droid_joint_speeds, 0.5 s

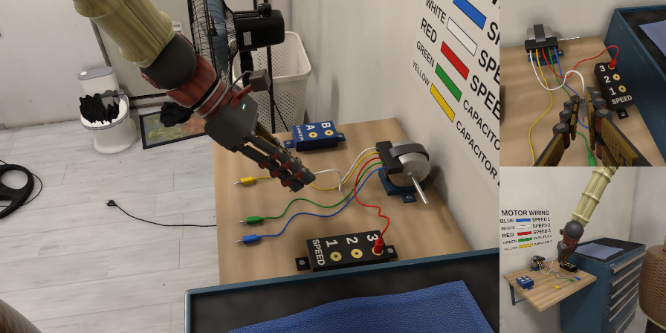R joints -41 20 45 88 -80 41 -49, 596 251 110, 60 -33 -72, -38 -92 11, 11. Torso joints 345. Camera 441 -215 618, 11 70 -70, 97 -24 -9

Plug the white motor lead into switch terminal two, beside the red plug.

[0.23, 0.00, 0.62, -0.17, -1.18, 0.71, 1.08, 1.00, 0.000]
